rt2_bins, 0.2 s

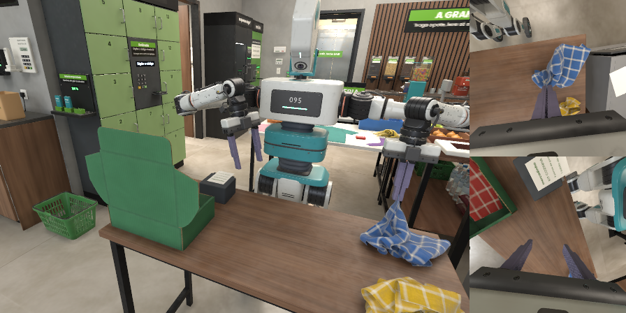R 408 -89 214, 2 26 -97, -82 56 13, 80. L 374 380 181, 8 0 -100, -2 100 0, 2. Base. Camera 1186 205 558, -85 -38 -36, -42 91 2

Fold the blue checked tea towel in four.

0 128 126 126 136 122 134 102 130 123 153 127 118 128 248 128 128 128
